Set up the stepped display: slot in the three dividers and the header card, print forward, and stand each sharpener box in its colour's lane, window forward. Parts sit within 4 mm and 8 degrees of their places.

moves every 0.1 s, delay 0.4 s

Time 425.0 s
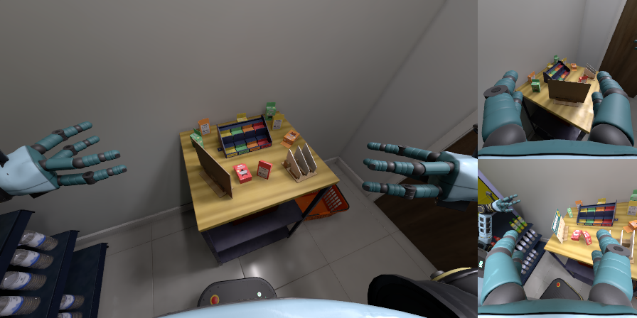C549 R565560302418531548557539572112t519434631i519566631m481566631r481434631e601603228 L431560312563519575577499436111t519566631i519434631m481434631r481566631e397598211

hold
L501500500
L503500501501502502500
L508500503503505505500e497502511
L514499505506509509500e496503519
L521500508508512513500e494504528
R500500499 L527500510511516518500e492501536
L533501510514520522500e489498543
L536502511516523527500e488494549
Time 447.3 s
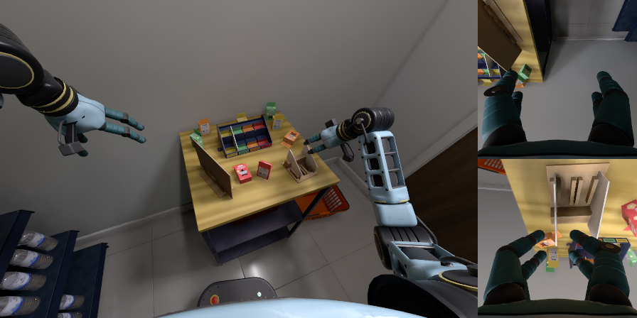C549 R573613366476586544410497457036t519474631i519526631m481526631r481474631e593602274 L423569327493594533405504469111t519566631i519434631m481434631r481566631e380551259

R499499500
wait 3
R500500499t500501500i500499500m500499500r500502500
R500503499t500505500i500495500m500495500r500505500
R500507499500499500500t500505500r500505500
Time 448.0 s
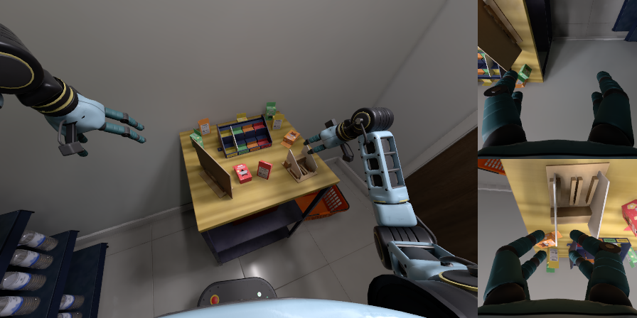C549 R573613366476586544410497456036t519474631i519526631m481526631r481474631e593602275 L423569327493594533405504469111t519566631i519434631m481434631r481566631e380551259

R500513499t500505500i500495500m500495500r500505500
R500519500499498501500t500505500i500495500m500495500r500505500
R501522500t500505500i500495500m500495500r500505500
R501521499t500505500i500495500m500495500r500505500
R501516499t500505500i500495500m500495500r500505500
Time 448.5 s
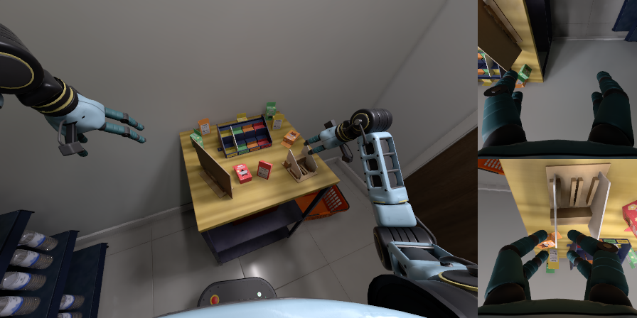C549 R573615366475586544410497456026t519479631i519521631m481522631r481479631e593602274 L423569327493594533405504469111t519566631i519434631m481434631r481566631e380551259

R500511499t500505500i500495500m500495500r500505500
R500505499t500505500i500495500m500495500r500505500
Rt500505500i500495500m500495500r500505500
Rt500505500i500495500m500495500r500505500
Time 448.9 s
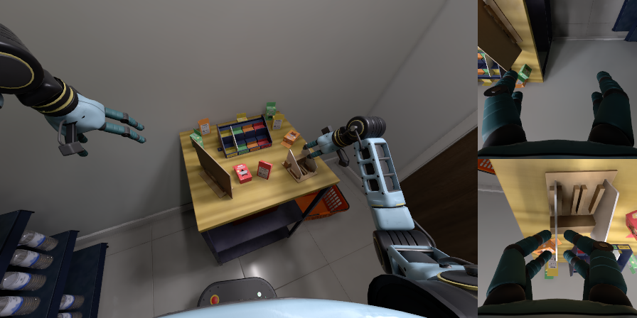C549 R573622366474587543411496455014t519485631i519516631m481516631r481484631e593604272 L423569327493594533405504469111t519566631i519434631m481434631r481566631e380551259

Rt500505500i500495500m500495500r500505500
Rt500504500i500495500m500495500r500505500
Rt500501499i500499499m500499499r500501499
Rt500504497i500494497m500494497r500505497
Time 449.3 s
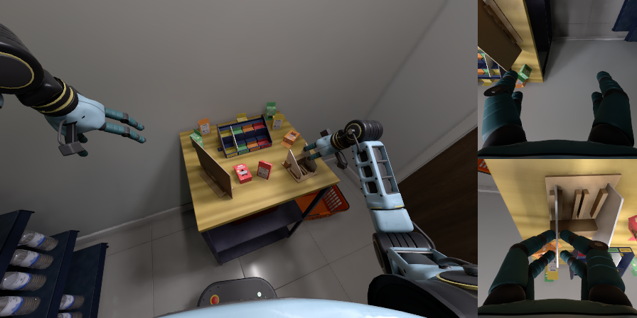C549 R573623366474587543411496455002t519492631i519510631m481510631r481490631e593604272 L423569327493594533405504469111t519566631i519434631m481434631r481566631e380551259

Rt500508496i500489495m500489495r500510495
R500498499i500488495m500489495r500511495
R500496499i500489495
R500491499
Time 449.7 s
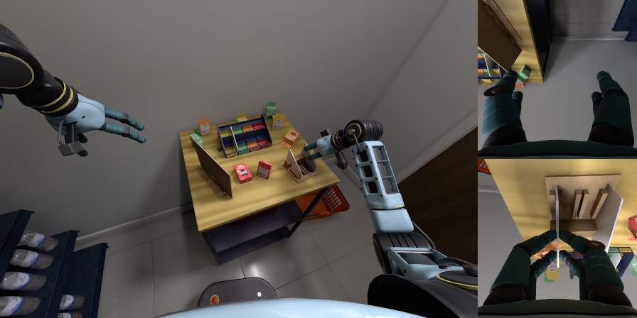C549 R573623366474587543411496455000t519493631i519509631m481509631r481493631e593604272 L423569327493594533405504469111t519566631i519434631m481434631r481566631e380551259

R500485499
R499475499
R498465499e500492515
R493456501e499488521
R484449505e503480527
